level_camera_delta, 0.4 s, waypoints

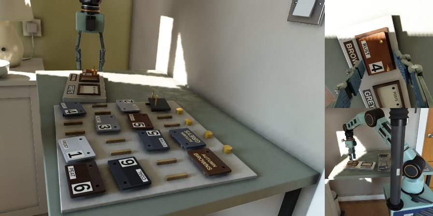R -243 248 987, 0 100 0, 97 0 24, 64. Base. Camera 319, 4 37 93, 99 -11 0

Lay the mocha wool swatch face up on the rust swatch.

R579491377500499501500
